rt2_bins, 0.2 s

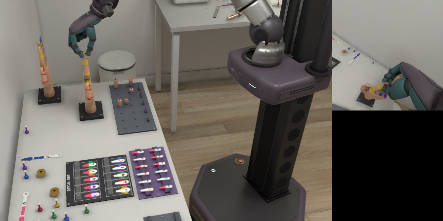R 640 -187 1025, 0 0 -100, 95 -30 0, 6, tips 14 36 124, 25 56 126, 6 58 125, -11 43 56, -22 42 51. Base. Camera 922 966 1629, -37 -72 -58, -90 44 1

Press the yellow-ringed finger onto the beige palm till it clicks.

0 128 128 120 128 128 128 255 128 128 128 128 128 128 128 128 128 128 128 128 128 128 128 128 128 128
